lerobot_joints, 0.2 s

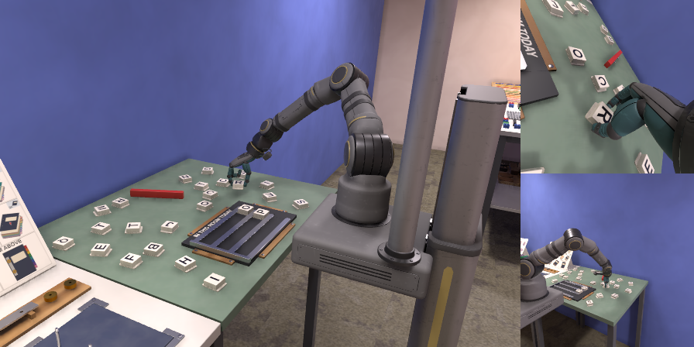R joints 65 52 42 96 2 22 -67, 516 -179 41, 0 0 -100, 92 39 0, 18, tips 13 18 104, 12 60 105, 5 36 58. Torso joints 550. Base. Camera -128 996 587, 40 -84 -35, -90 -44 3
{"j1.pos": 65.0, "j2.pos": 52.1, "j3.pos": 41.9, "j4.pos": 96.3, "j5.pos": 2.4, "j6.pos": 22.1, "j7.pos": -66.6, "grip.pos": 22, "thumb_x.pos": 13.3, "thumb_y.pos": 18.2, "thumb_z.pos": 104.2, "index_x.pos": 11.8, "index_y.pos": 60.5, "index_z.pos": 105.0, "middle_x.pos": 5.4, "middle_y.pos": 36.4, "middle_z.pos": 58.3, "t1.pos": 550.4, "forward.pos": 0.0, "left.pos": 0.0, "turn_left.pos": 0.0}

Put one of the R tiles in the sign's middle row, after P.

{"j1.pos": 75.4, "j2.pos": 51.8, "j3.pos": 51.2, "j4.pos": 101.8, "j5.pos": -1.9, "j6.pos": 35.3, "j7.pos": -82.9, "grip.pos": 3, "thumb_x.pos": 13.3, "thumb_y.pos": 30.2, "thumb_z.pos": 101.2, "index_x.pos": 13.8, "index_y.pos": 47.5, "index_z.pos": 102.0, "middle_x.pos": 5.4, "middle_y.pos": 36.4, "middle_z.pos": 56.2, "t1.pos": 550.4, "forward.pos": -0.1, "left.pos": 0.0, "turn_left.pos": 0.0}
